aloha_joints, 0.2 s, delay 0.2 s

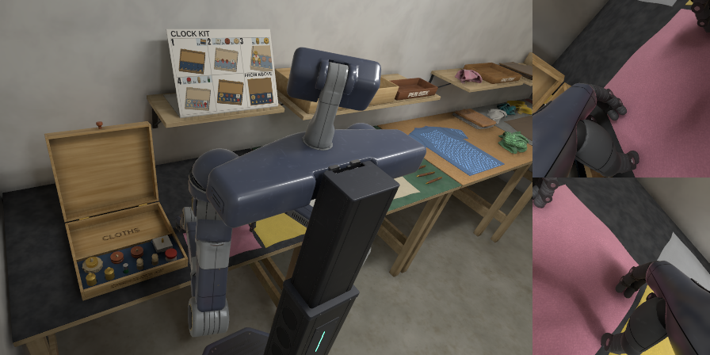R joints -16 -15 -10 112 -12 -61 16, 363 -75 19, 0 0 -100, 98 21 0, 59, tips 15 7 124, 24 81 125, 6 82 125, -10 40 66, -21 40 60. L joints -28 -19 14 113 3 -57 2, 372 135 18, 1 -1 -100, -97 24 -1, 53, tips 14 -14 124, 23 -82 125, 6 -82 125, -10 -40 66, -21 -39 60. Torso joints 615. Base. Camera -476 520 996, 64 -50 -59, -52 -84 15
[-0.494, -0.327, 0.238, 1.978, 0.054, -1.003, 0.042, 0.55, 0.014, -0.014, 0.124, 0.023, -0.082, 0.125, 0.006, -0.082, 0.125, -0.010, -0.040, 0.066, -0.021, -0.039, 0.060, -0.288, -0.269, -0.172, 1.952, -0.210, -1.057, 0.273, 0.62, 0.015, 0.007, 0.124, 0.024, 0.081, 0.125, 0.006, 0.082, 0.125, -0.010, 0.040, 0.066, -0.021, 0.040, 0.060, 0.615, 0.000, 0.000, 0.000]

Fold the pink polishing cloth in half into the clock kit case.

[-0.494, -0.320, 0.240, 1.955, 0.057, -0.989, 0.037, 0.57, 0.015, -0.012, 0.124, 0.023, -0.082, 0.125, 0.006, -0.082, 0.125, -0.010, -0.041, 0.065, -0.021, -0.039, 0.060, -0.285, -0.261, -0.166, 1.931, -0.199, -1.046, 0.268, 0.57, 0.015, 0.011, 0.124, 0.024, 0.082, 0.125, 0.007, 0.081, 0.126, -0.010, 0.040, 0.066, -0.021, 0.040, 0.060, 0.615, 0.000, 0.000, 0.000]
